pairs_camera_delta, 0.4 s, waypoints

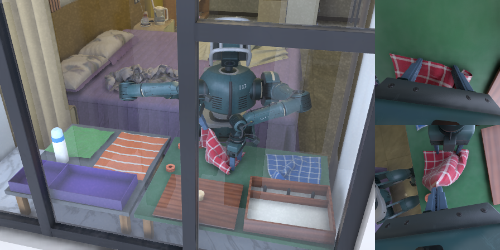R 80 7 1769, 43 82 38, -23 50 -84, 2. L 218 170 1753, 2 86 51, -47 46 -75, 73. Base. Camera 1053, -1 -86 -51

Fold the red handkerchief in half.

R: position x=+0 y=+0 z=+0 grip=+3 | L: position x=-4 y=+1 z=-8 rotation rx=+6.6 ry=+1.6 rz=-2.8 grip=-22 | base forward=+0 left=+0 turn_left=+0.0
